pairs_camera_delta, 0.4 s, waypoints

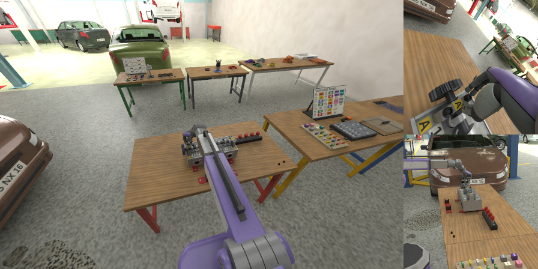R -104 65 1007, -1 75 66, -71 -47 52, 22, tips 15 29 122, 24 66 123, 7 66 123, -8 32 77, -18 32 68. Base. Camera 905, 0 -75 -67

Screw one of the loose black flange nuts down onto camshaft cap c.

position x=+5 y=-18 z=-16 rotation rx=+0.0 ry=+0.0 rz=+0.1 grip=+13 thumb thumb_x=+0 thumb_y=-7 thumb_z=+0 index index_x=+0 index_y=+7 index_z=+0 middle middle_x=+0 middle_y=+7 middle_z=+0 ring ring_x=+0 ring_y=+0 ring_z=+1 little little_x=+0 little_y=+0 little_z=+2 | base forward=+0 left=+0 turn_left=+0.0
